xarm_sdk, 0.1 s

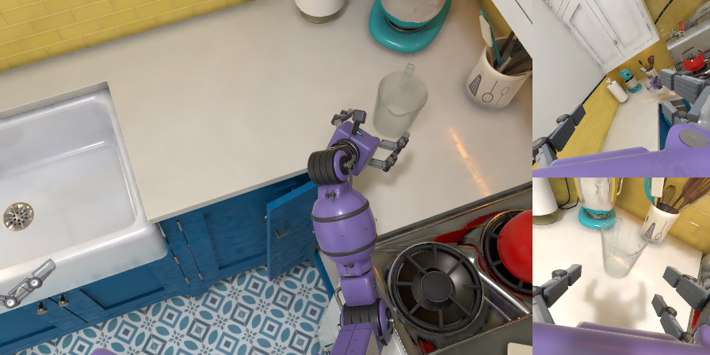R 600 -571 1063, 44 -72 -53, -85 -52 0, 128. L 432 117 1491, 42 -90 -8, -84 -36 -40, 128. Camera 67 -109 2206, 40 -14 -91, -34 -94 0
right.set_servo_cartesian([599.7, -571.0, 1062.8, -179.9, -58.0, -58.5])
right.set_gripper_position(849)
left.set_servo_cartesian([431.7, 116.6, 1490.6, -101.8, -65.9, -144.0])
left.set_gripper_position(850)

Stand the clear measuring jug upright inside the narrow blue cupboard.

right.set_servo_cartesian([605.0, -577.2, 1057.8, -179.9, -58.1, -58.5])
left.set_servo_cartesian([432.1, 117.0, 1490.4, -101.8, -65.9, -144.0])
